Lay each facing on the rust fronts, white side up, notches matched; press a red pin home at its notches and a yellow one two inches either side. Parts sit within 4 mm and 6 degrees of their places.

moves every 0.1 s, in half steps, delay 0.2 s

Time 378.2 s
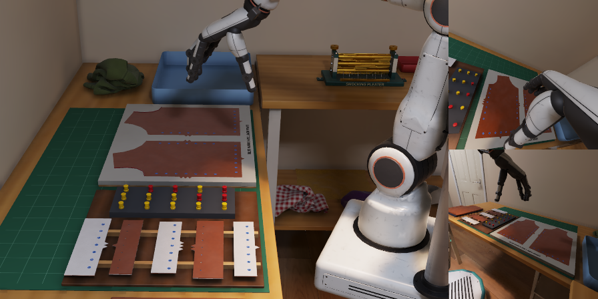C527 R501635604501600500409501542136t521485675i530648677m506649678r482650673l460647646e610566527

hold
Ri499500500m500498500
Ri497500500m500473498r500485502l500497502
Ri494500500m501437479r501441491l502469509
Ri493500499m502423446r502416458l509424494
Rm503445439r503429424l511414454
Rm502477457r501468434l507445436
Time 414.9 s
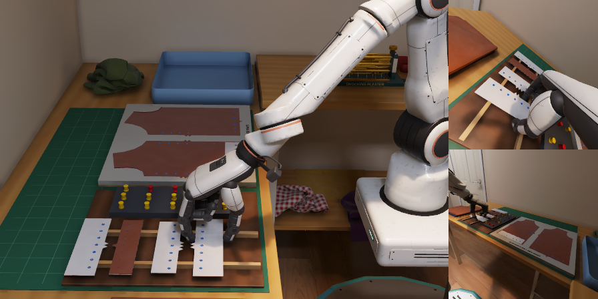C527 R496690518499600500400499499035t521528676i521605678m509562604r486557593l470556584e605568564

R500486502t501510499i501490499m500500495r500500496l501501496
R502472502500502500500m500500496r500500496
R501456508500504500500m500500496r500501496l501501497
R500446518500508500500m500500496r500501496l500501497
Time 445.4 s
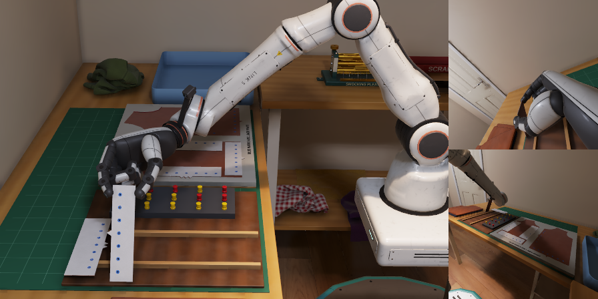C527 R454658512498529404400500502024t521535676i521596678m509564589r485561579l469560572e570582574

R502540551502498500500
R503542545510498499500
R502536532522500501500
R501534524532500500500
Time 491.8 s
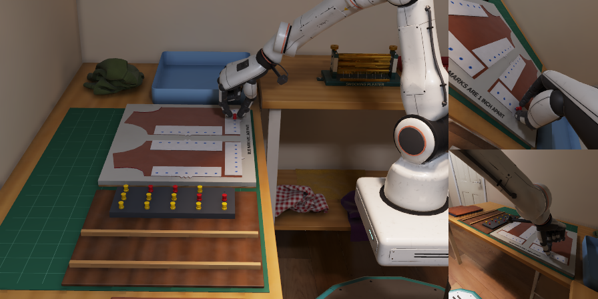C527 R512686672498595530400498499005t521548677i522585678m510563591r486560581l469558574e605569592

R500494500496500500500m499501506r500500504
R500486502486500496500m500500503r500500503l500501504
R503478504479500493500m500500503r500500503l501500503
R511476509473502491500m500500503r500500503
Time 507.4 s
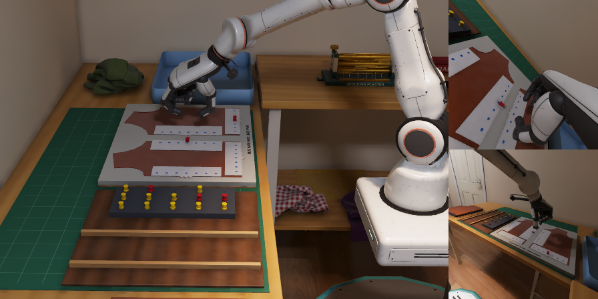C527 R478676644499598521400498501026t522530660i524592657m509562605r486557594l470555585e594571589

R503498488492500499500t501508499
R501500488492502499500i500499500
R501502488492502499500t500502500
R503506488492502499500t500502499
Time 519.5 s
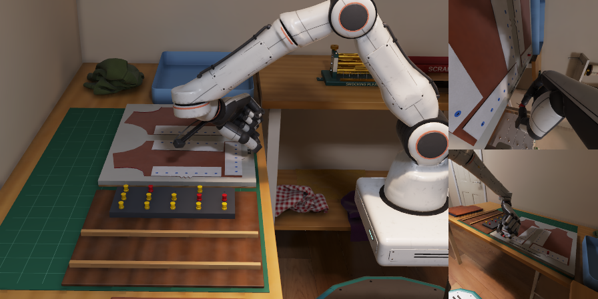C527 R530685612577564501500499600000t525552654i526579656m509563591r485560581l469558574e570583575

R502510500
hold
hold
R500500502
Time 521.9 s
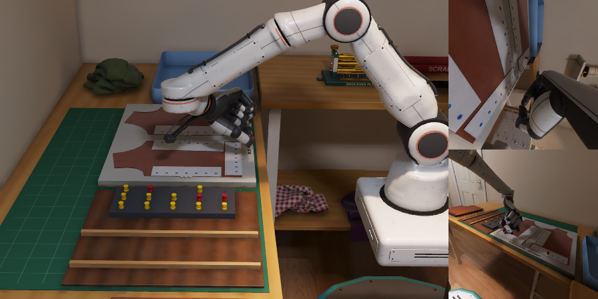C527 R520676612579561500500500600000t524553655i526579657m509564589r486561580l469560573e565587575

R478550499499500494500
R494538499500500498500
R502520498
R502508500
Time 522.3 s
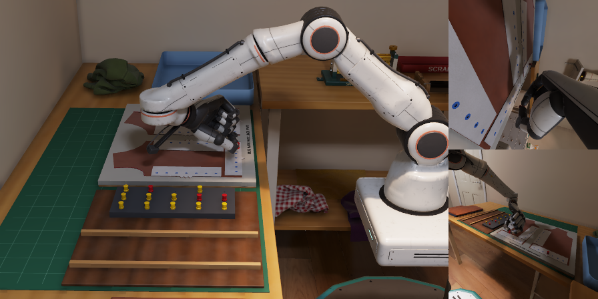C527 R513684611582558500500500600000t524553655i526579657m509564589r486561580l469560572e556595575

hold
hold
R502498500500504502500
R502498500500508504500
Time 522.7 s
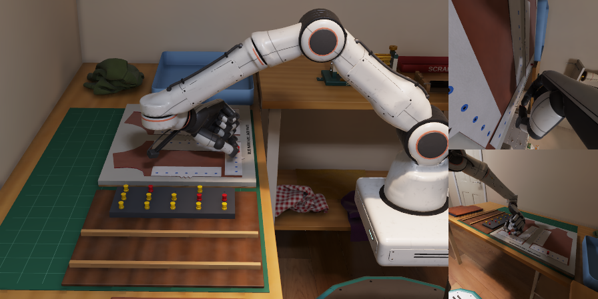C527 R513685611581558500500500600000t524553655i526579657m509564589r486561580l469560572e556595575

R500498502499510506500
R500498504501514508500
R502498504501518508500
R502498504501518508500
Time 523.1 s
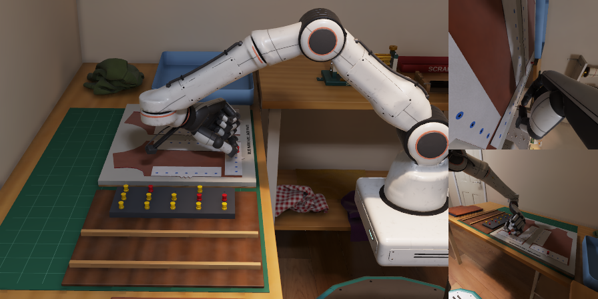C527 R513685611579562494508499600000t524553655i526579657m509564589r486561580l469560572e556596577

R502498502501518510500
R502498502501514508500
R502498502501512506500
R500498502500508504500
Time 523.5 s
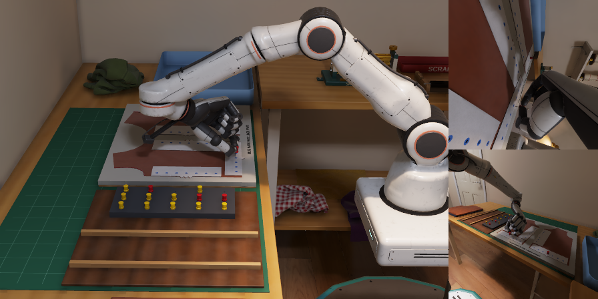C527 R513685611573567485521500598000t524553655i526579657m509564589r486561580l469560572e556595579

R502498500500504502500
hold
hold
hold
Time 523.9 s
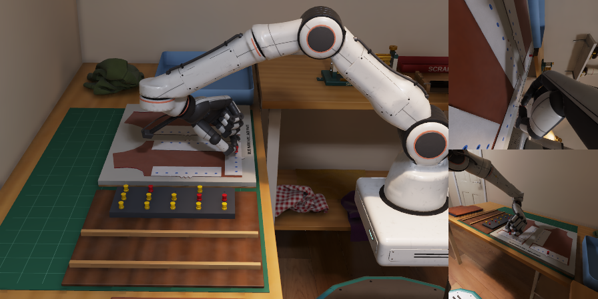C527 R513686611571568482524500597000t524553655i526579657m509564589r486561580l469560572e556595580

R502500500
R504502500
R504504500
R504504500
R502504500
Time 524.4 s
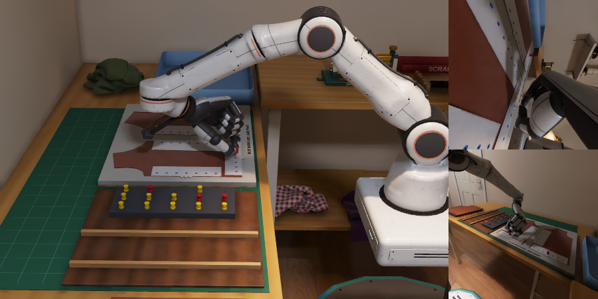C527 R513686611571568482524500597000t524553655i526579657m509564589r486561580l469560572e556595580

R502504500
hold
R500502500
hold
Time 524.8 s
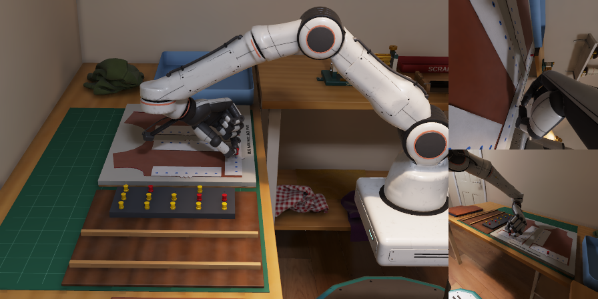C527 R513687611571568482524500597000t524553655i526579657m509564589r486561580l469560572e556596580

R502502500
R502502500
R502504500
R502506500
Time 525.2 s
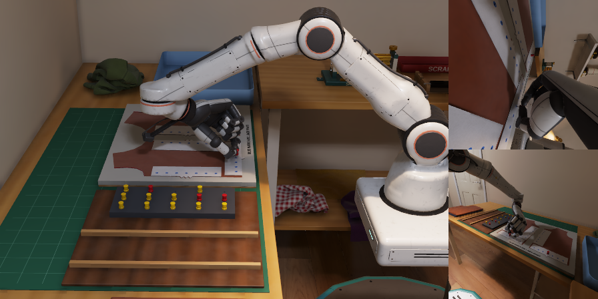C527 R513688611571568482524500597000t524553655i526579657m509564589r486561580l469560572e556596580

R502508498
hold
R502502500
hold
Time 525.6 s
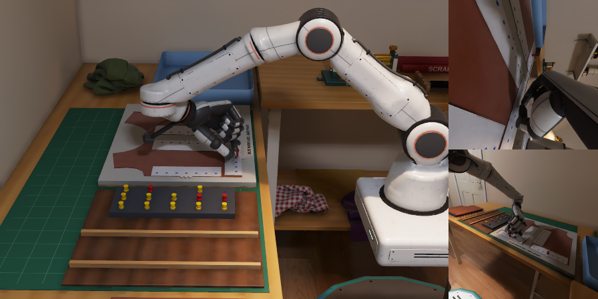C527 R513689611571568482524500597000t524553654i526579657m509564589r486561580l469560572e555596580

hold
Rt501505498i501494497
Rt500502499i500498499
Rt500499500i500501500
Rt500498500i500502500
Rt500497500i500503500
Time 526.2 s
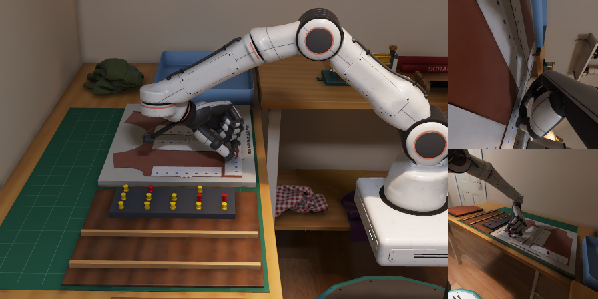C527 R513689611571568482524500597000t524553654i526579657m509564589r486561580l469560572e555596580

Rt500497500
Rt500494500i499506500m500499502r500499502l500499502
Rt501494500i499507500m500499508r500500505l500500504
Rt501496500m500497511r500498505l500498505
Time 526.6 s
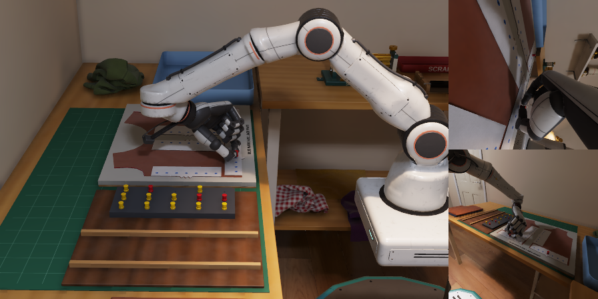C527 R513689611571568482524500597002t523549654i526582657m509564589r486561580l469560572e555596580

Rm500498510r500496506l501497508
Rm499500508r500497506
Rm500500503r500498505l500500504
Rm500501503l501500503
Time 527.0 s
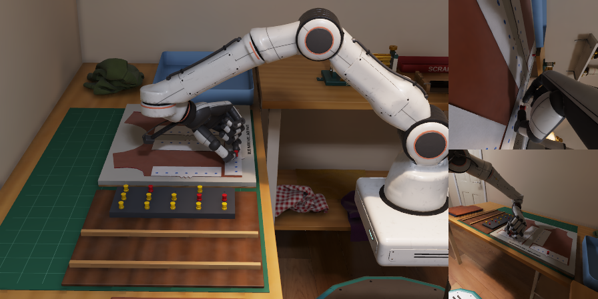C527 R513689611571568482524500597009t524544654i525589657m509561601r486557587l469556580e555596580

Rr500500503
Rr500500503
hold
Rr500501502
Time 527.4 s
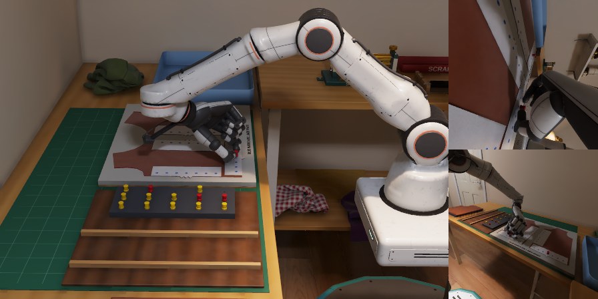C527 R513689611571568482524500597010t524545654i525589657m509562605r486556593l470556584e555596580

R500498500
R494488501
R485476504l500499501
R483462504501500506500
R487452505503500512500
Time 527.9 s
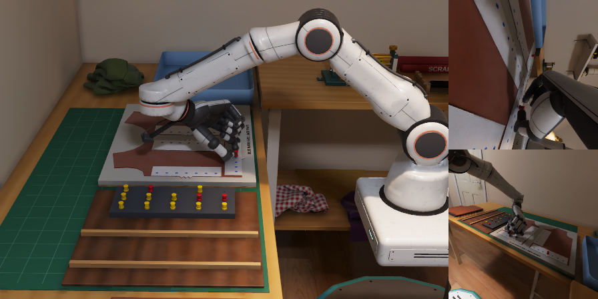C527 R511687612571568482524500597010t524545654i525589657m509562605r486557594l470556584e555597580

R494446501506500521500
R502452498507500525500
R504458498507500525500
R504464498506500521500
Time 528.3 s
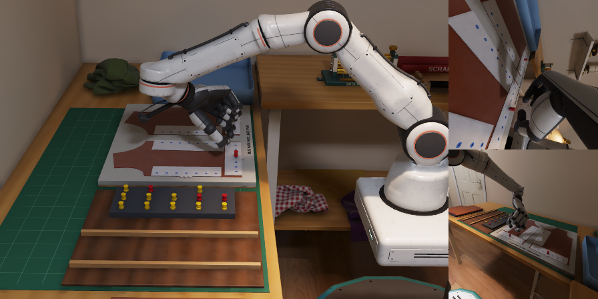C527 R509677612561578485524500597010t524545654i525589657m509562605r486557594l470555585e563589579

R504472498504500517500
R504480500503500512500
R502490500
hold
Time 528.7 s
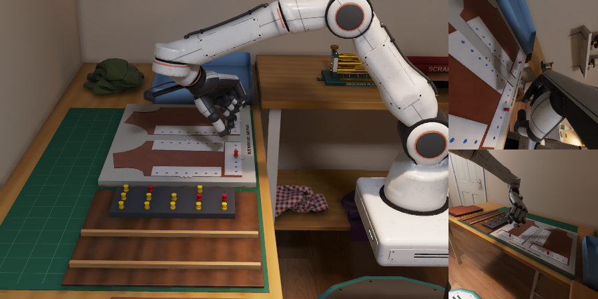C527 R509672612550586488524500597010t524545654i525589657m509562605r486557594l470555585e571582578

hold
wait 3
R502498502
hold
hold
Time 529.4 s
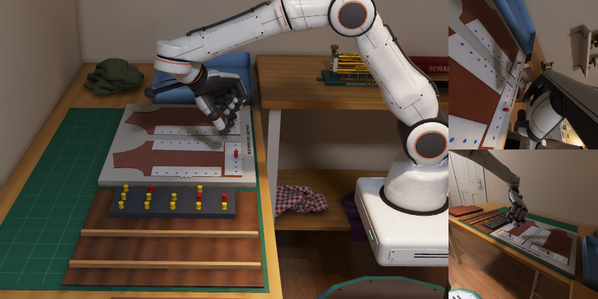C527 R509671612550586488524500597010t524545654i525589657m509562605r486557594l470555585e571582578

R502498500
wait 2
Rt500499502i499502503
Rt500491510i497514513
Rt499472521i496536521
Rt501454520i496549515
Rt498452510i500541505
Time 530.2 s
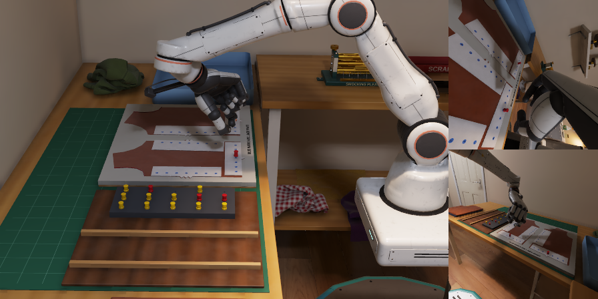C527 R509671612550586488524500597020t524539661i523598667m509562605r486557594l470555585e571582578

Rt497468500
Ri501508498
Rt499495499
Ri500501500
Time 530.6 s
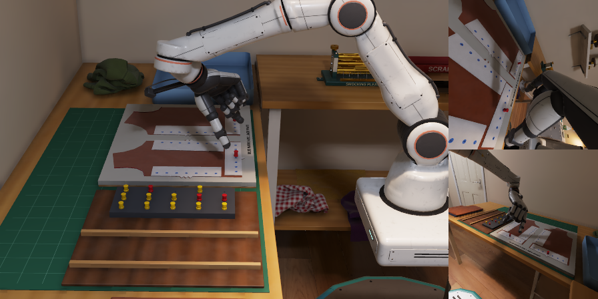C527 R509671612550586488524500597097t522487676i521647677m509562605r486557594l470555585e571582578

hold
hold
hold
R502498500t500508502i500490502
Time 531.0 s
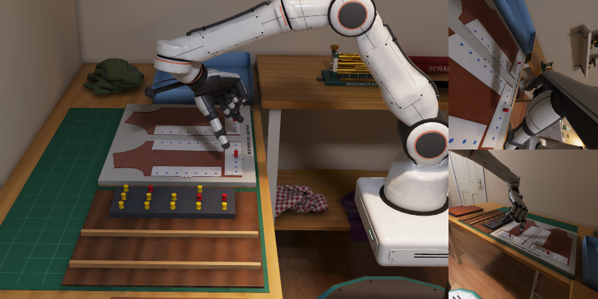C527 R509671612550586488524500597100t522484675i521648676m509562605r486557594l470555585e571582578

R504496498500500502500t500513502i500489502
R504494498502498504500t500514501i500488501
R504496498502498504500i500489500
R502498498500498504500i500489500
R504498497500498504500i500489500
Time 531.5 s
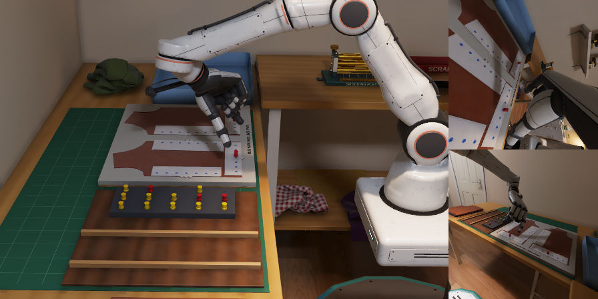C527 R509671612548587489524500597080t522497677i521635678m509562605r486557594l470555585e573580578

R504496497502498504500t499487498i500489500
R504496497501498506500i500489500
R504496497501498506500i500489500
R506496497501498506500i500488500
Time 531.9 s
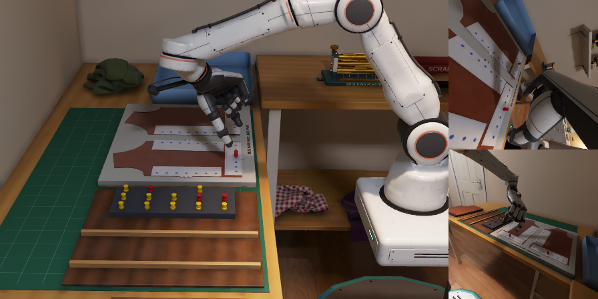C527 R509671611546588490522500597077t521493677i521620678m509562605r486557594l470555585e576579577

R506496497499498508500i500488500
R507498495499498508500i500487500
R507496495501496508500i500487500
R507496495501496510500i500487500
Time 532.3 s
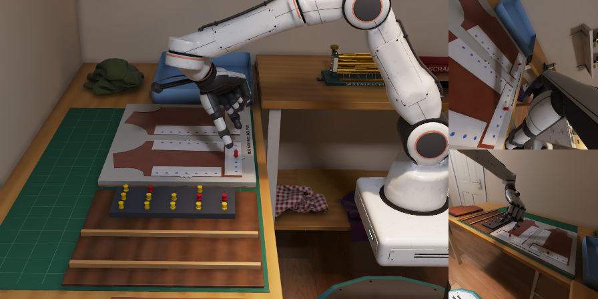C527 R510670611541591490521501598074t521488676i521605678m509562605r486557594l470555585e580576576

R507498495501496510500t500501500i500490500
R507498495501496510500t501512502i501492498m500500499r500500498l501501498
R507500493501496510500t500502500i500497499m500500501r500500499l501500500
R507500495501496510500t500505500i500497500
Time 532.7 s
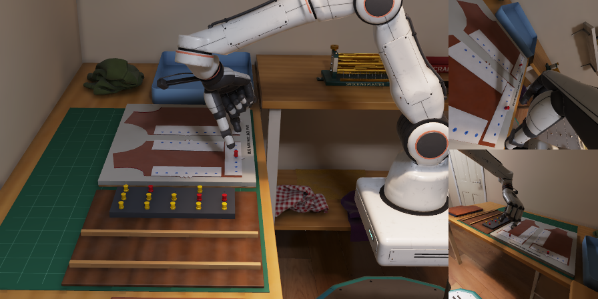C527 R511671609535593492517502598065t521490677i522590679m509562605r486557594l470555585e585573575

R506502497501496510500t500506499r500500501l500500501
R506502497499496510500t500510499
R506504497499496510500t500510499
R506504497501496512500t500511500
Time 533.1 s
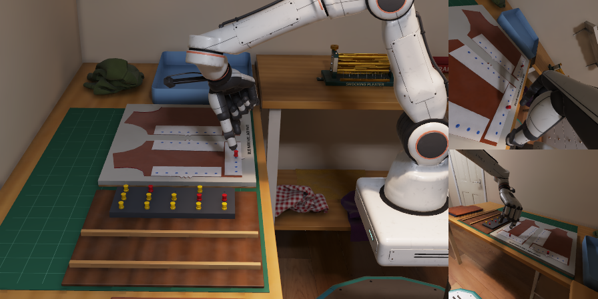C527 R511671608528596494514502599054t521499677i522587678m509562606r486557594l470555585e591571575

R506504497501496512500t500514500
R504502497499496510500t500516500
R504504498499496510500t500515500
R504504498499496510500t500515500
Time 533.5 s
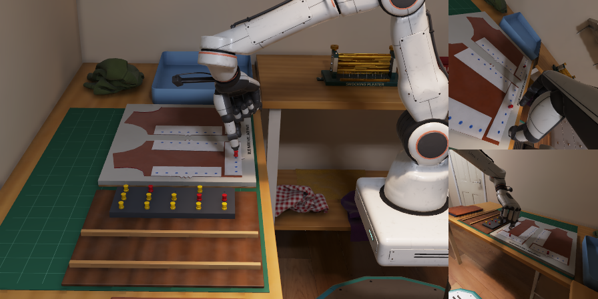C527 R512673608520598494510504599038t521514677i522586678m509562606r486557594l470555585e597569574

R506504499499496510500t500514500
R504504498501496510500t500513500
R504504498501496510500t500512500
R504504498499496510500t500512500
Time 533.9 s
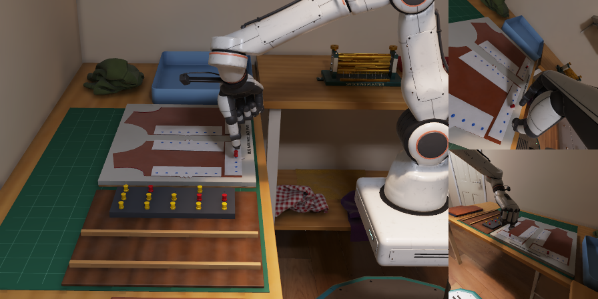C527 R512674607513599494507505600020t522533677i522586678m509562606r486557594l470555585e602568574

R504504500499496508500t500509498i501490497m500500498r500500498l500500499
R504502500499496508500t502520493i504477492m500499495r500500496l501500496
R504502500499496508500t500501500i500502500m499500500r499500500l501500500
R504504500499498506500t500505499i500499500m499500500r500500499l500500499
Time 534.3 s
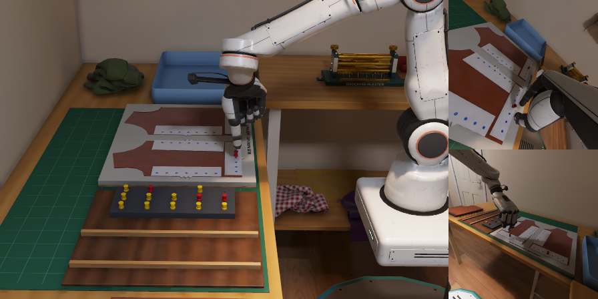C527 R512675607507600494504505600003t522547676i523580677m509562605r486557593l470556584e607567574

R502504500499498506500t500505500i500499500m500500495r500500496l500500496
R502504500499498506500t500495502i499507502m500500501r500500501l500500501
R504504500500498504500t499493503r500500503
R502506500m500500503r500500503l500500503
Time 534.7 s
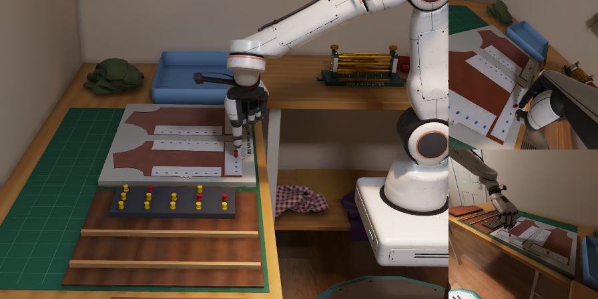C527 R512676607502600494501506600000t522555674i524574675m509562601r486557589l470556581e610566574

R502508500i499504501m500500501r500500502l500500501
R500508500r500500501
R500506500m500500501
R502506502
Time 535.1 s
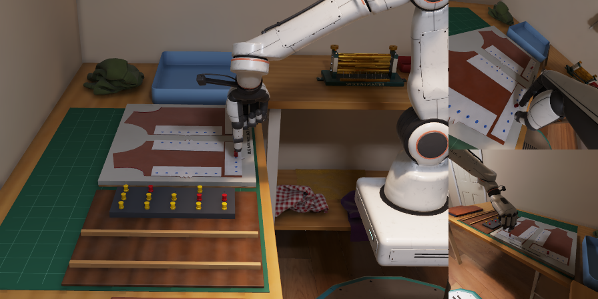C527 R513678607501600494500506600006t521547677i522585678m509562605r486557594l469555584e610566574

hold
hold
R500498500
hold
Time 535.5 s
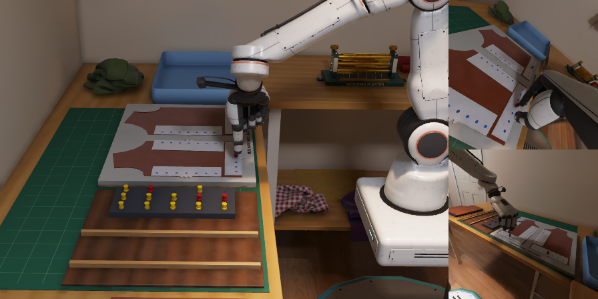C527 R512679607501600494500506600006t521547677i522586678m509562606r486557594l469555584e609566574

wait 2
R502508500
R502514500
R502516500
R500512500
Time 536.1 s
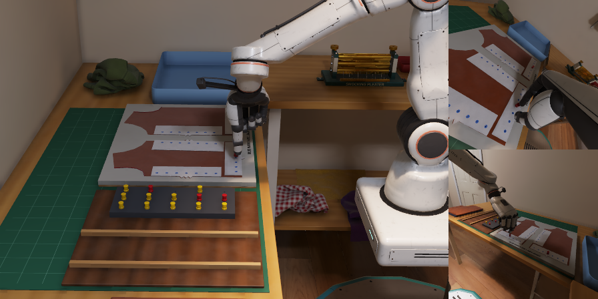C527 R513681607501600494500506600006t521547677i522586678m509562606r486557594l469555584e608566574

R500518500
R502524500498500500500
R504520500i499502501
R502516498i499503501
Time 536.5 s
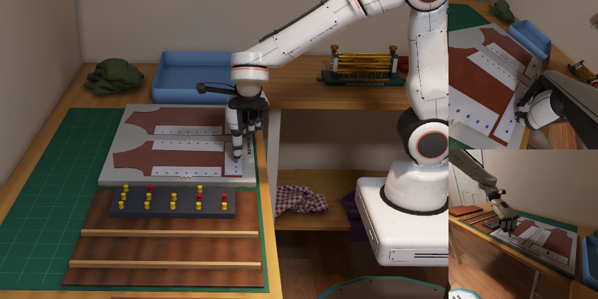C527 R512683607500600494500506600005t521547677i522584677m509562606r486557594l469555584e607567574

R502516496498500500500i499504502
Ri499505502
Ri499506502
hold
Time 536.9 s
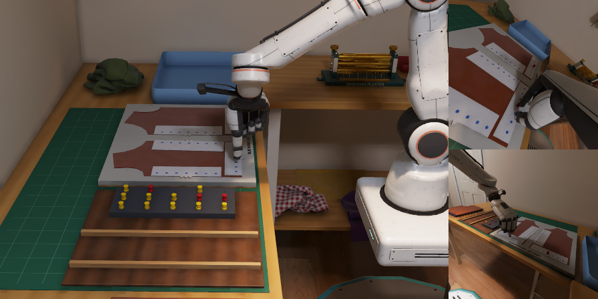C527 R512683607499600494500506600005t521547677i522583678m509562606r486557594l469555584e607566574

R497508494496496498500i499507501
R491500489496494498500i499508501
R482494486498486496500
R476488481500478496500
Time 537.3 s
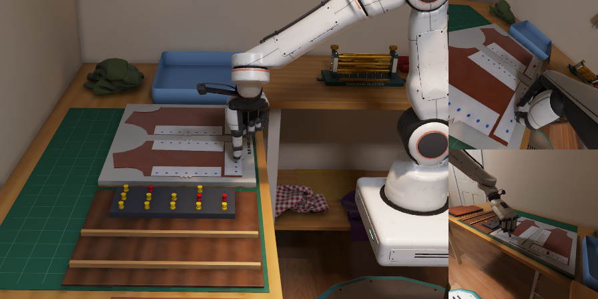C527 R511683606500600494498506600007t521547677i522588678m509562606r486557594l469555584e607567574

R471484476500472496500i500499500
R467484474503468494500i500497500
R465486472505466495500i500496500
R463488471504466497500
